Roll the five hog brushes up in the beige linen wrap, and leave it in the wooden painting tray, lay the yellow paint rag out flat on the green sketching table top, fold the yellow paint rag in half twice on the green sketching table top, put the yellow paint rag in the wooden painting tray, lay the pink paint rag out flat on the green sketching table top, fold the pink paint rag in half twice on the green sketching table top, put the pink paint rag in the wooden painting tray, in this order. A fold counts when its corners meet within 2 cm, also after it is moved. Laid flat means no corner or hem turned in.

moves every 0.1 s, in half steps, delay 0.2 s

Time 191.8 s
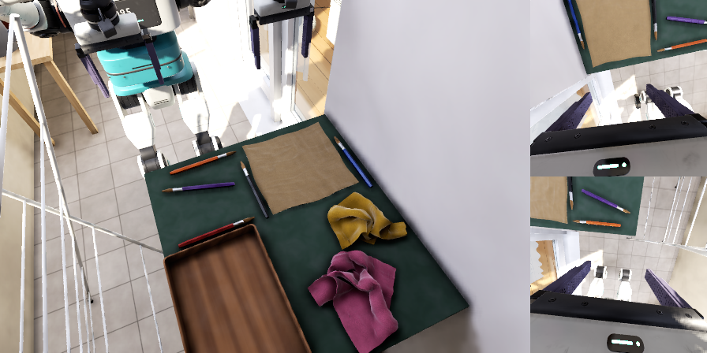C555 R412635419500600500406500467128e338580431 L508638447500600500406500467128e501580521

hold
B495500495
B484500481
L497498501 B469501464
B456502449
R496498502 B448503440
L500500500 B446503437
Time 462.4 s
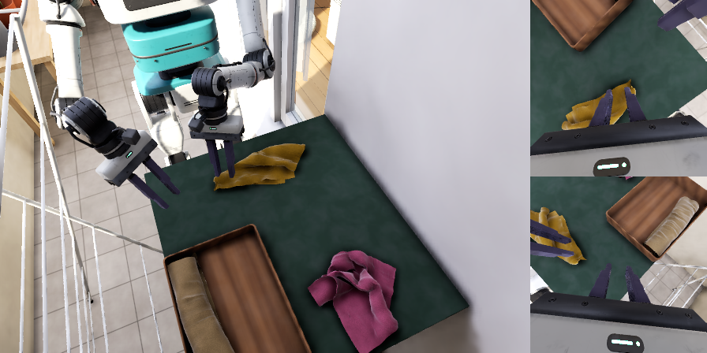C555 R437670355543588480449505414033e364651414 L469681382505596473402510519033e491652461

R519508518485476514500 L547490507500528484500
R525510524484474516500 L544496508502528485500
R531514530484474516500 L543500507504532489500
R533514531485476514500 L543502507507536492500
R531514530486476515500 L543504507509536493500
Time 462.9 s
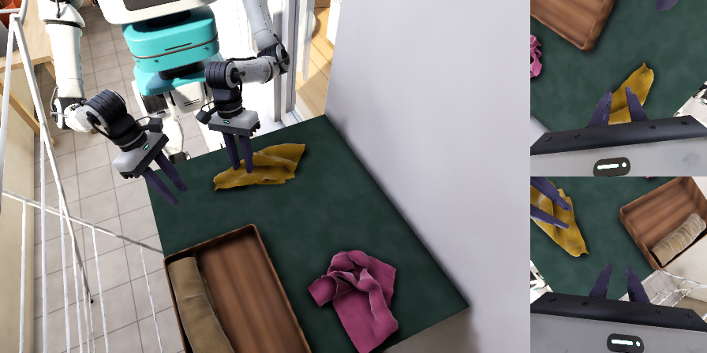C555 R441672359535591476468488406033e365650413 L481679384511595472414524545033e502649462

R529512526488476516500 L544506508509536493500
R527512525494482515500 L547508507508536495500
R524514526501486514500 L548508505506534494500
R524516526504486516500 L548508505507534492500
R523516523504486516500 L545508506509536493500
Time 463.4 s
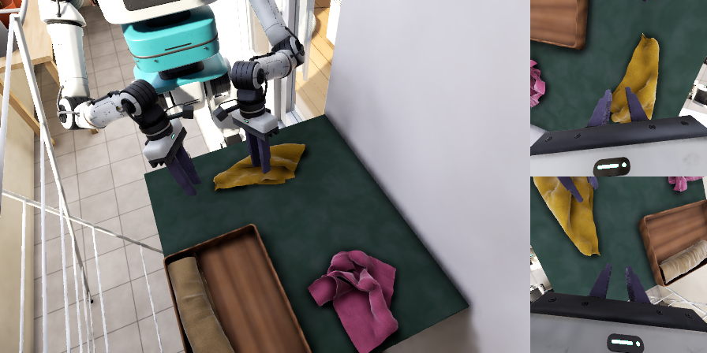C555 R449676366528592473489475404033e370650412 L493680386508597475434524571033e513646465

R522516525505488515500 L545508506509536493500
R522514525505488515500 L544508505507536492500
R520514521504486516500 L539508505507536492500
R518514517502486515500 L535508504509536493500
R515512518502488515500 L532506505509536493500
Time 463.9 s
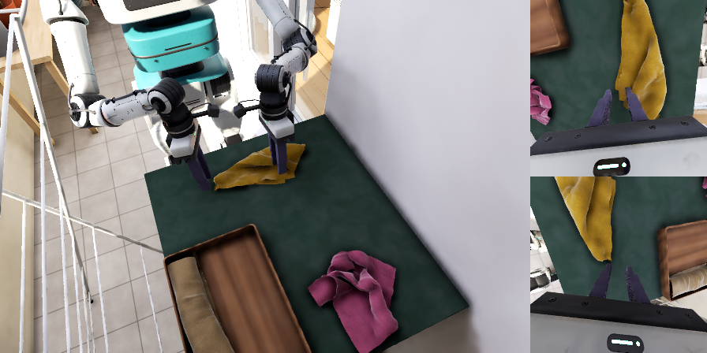C555 R455680373517597480505479402033e380646410 L505682387507598480463521591033e522642468

R510508515503490514500 L523504504506530494500
R506502506503494507500 L512502503502516497500
hold
R500500500 L500500500
L500500500500500500500
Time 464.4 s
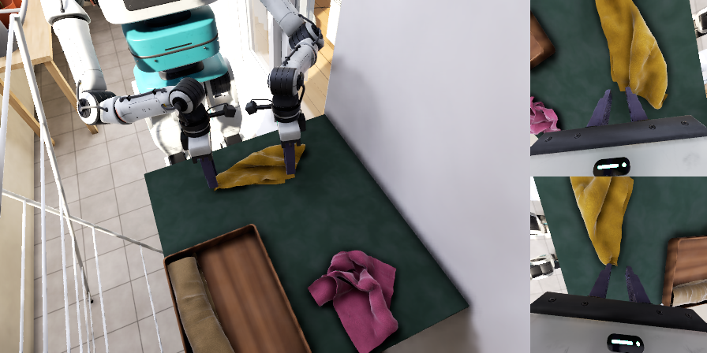C555 R459683377506599484517483403033e388643409 L512684388507598484491517598033e527638469

hold
R500502500502500501500 L499502497503500502500
R503508499507498504500 L501512491510500503500
R508514498513498505500 L502524485513500505500
R509518496516498507500 L505530480515500506500
R509518501516498507500 L505530480515500506500
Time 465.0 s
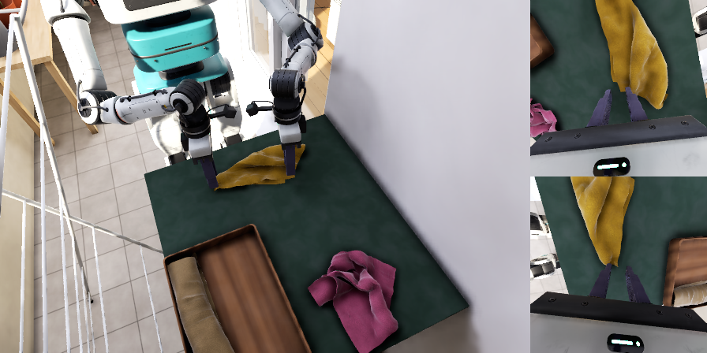C555 R459683377505599487518486403033e389642409 L512685387505599487491513599033e525637467

R507518500515498506500 L505524484515500506500
R504518500513500505500 L502518492513500505500
R502516501508500502500 L500512500508500502500
R499514502 L499506509
R500514500 L499504513
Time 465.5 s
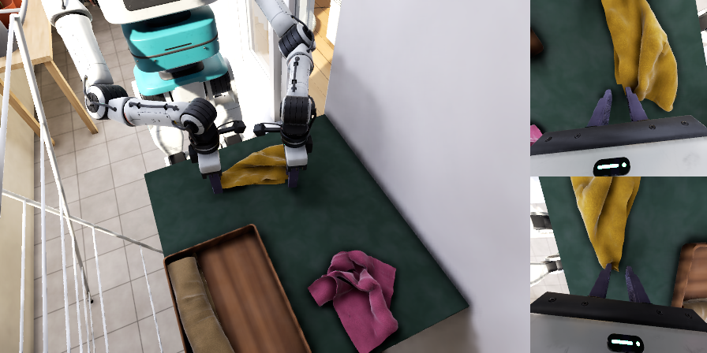C555 R461688377499600502520502402033e396637409 L513692383499600502491498600033e518632457

R500516500 L500504516
R500514500 L499504513
R500512500 L499504509
R500512500 L499506506
R500514500 L501508503
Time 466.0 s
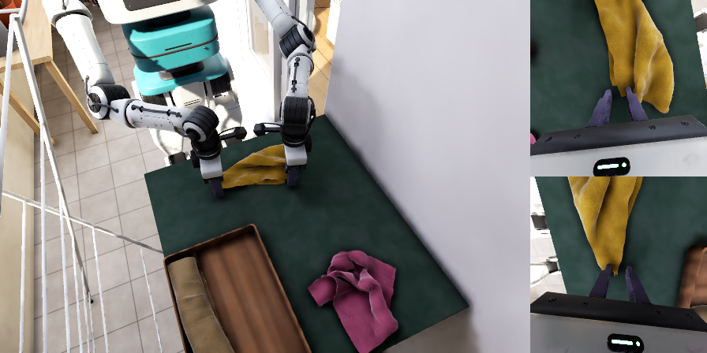C555 R461692377499600503520503402033e396638409 L513693386499600502491498600033e520634459

R500512500 L500508500
R500508500500500500496 L499506502500500500497
hold
R499506502500500500494 L500504504500500500494
R500506504 L500504507
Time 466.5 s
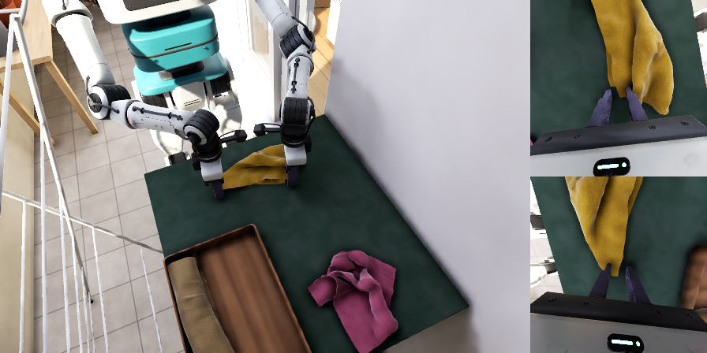C555 R461695377499600503520503402033e396639410 L513695387499600502491498600033e520635460

R497506505498500499493 L500504507500500500494
R498506508 L500504507
R498506508499500502496 L500504507502500501495
R498506508 L500504507
R497506505500500500495 L500504507500500500496
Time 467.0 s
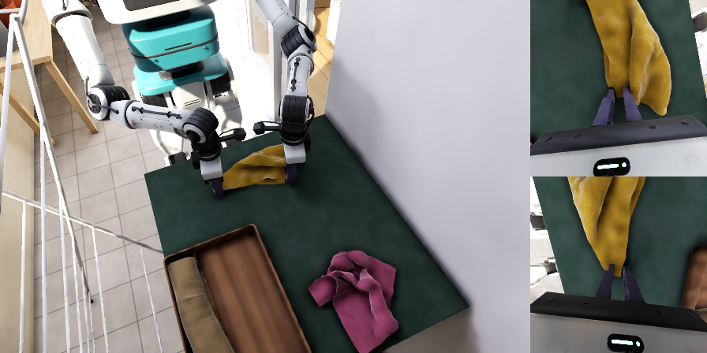C555 R461695378500600502520502402020e395640410 L513695389499600502491498600021e521636461

R497506505
L500504504
R498506503
hold
hold
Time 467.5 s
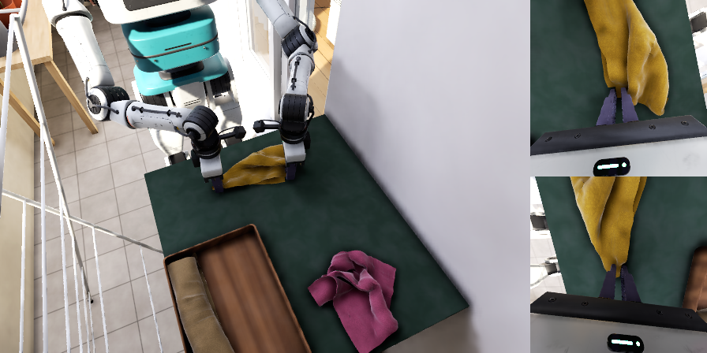C555 R461695379500600502520502402012e395641411 L513695390499600502491498600013e521636463

R497506501501500503496 L500504500502500501496
hold
L502504501500500500496
L501504503500500500497
hold
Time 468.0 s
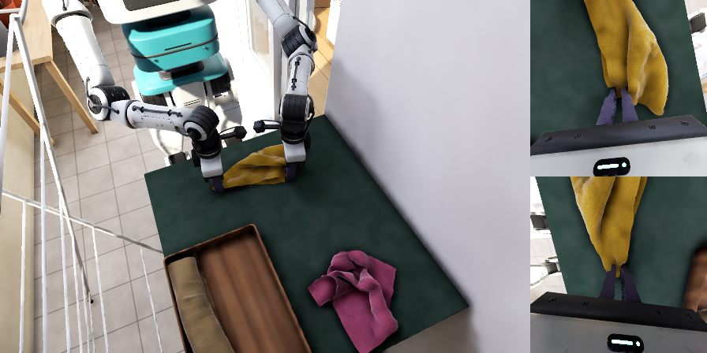C555 R461695379499600502520502402012e395640411 L513695390499600503491497600013e521636462

L500504500
hold
L500504500500500500497
R499506502500500500497
hold
